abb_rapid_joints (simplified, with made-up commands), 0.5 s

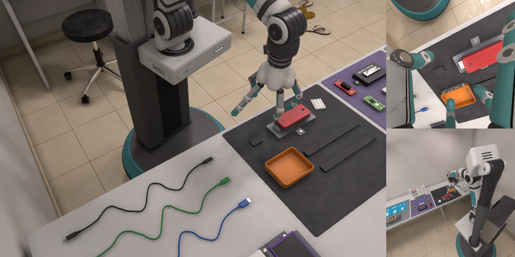R joints 8 10 103 0 66 -5, 544 -65 123, 0 0 -100, 100 -4 0, 93, tips 0 -57 147, 113 -37 129, 31 43 147, -31 43 147, -113 -37 129. Torso joints 536. Base. Camera 884 -683 811, -48 44 -76, 70 71 -3
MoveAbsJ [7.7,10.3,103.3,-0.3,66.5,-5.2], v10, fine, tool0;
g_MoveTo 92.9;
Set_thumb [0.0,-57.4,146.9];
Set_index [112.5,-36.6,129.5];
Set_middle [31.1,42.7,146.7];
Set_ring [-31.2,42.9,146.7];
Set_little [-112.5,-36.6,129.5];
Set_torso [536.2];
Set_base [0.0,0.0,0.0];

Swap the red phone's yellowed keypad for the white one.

MoveAbsJ [0.2,16.5,100.3,-0.1,63.1,11.6], v200, fine, tool0;
g_MoveTo 90.1;
Set_thumb [0.0,-53.4,146.9];
Set_index [113.0,-37.0,129.0];
Set_middle [31.1,43.2,147.0];
Set_ring [-31.1,43.4,147.0];
Set_little [-113.0,-37.0,129.0];
